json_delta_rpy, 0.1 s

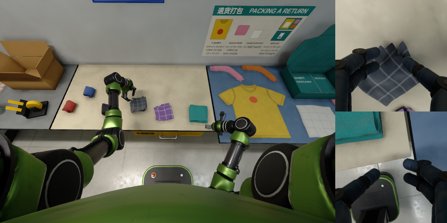R 392 -286 886, 30 -3 -95, -12 -99 0, 32, tips 0 -24 144, 12 25 146, -12 25 146. L 646 270 857, -5 3 -100, 80 -59 -6, 32, tips 0 25 145, 12 -24 147, -12 -24 146. Base. Head 0 62. Camera 98 0 1665, 47 0 -88, 0 -100 0

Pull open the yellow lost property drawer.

{"right": {"position": {"x": -4.0, "y": 9.2, "z": -2.4}, "rotation": {"roll": -1.6, "pitch": -0.4, "yaw": 3.3}, "grip": 0.20, "thumb": {"thumb_x": 0.0, "thumb_y": -8.7, "thumb_z": 4.0}, "index": {"index_x": 0.0, "index_y": 4.8, "index_z": 2.2}, "middle": {"middle_x": 0.0, "middle_y": 5.8, "middle_z": 2.2}}, "left": {"position": {"x": -0.3, "y": 0.2, "z": 0.2}, "grip": 0.26}}
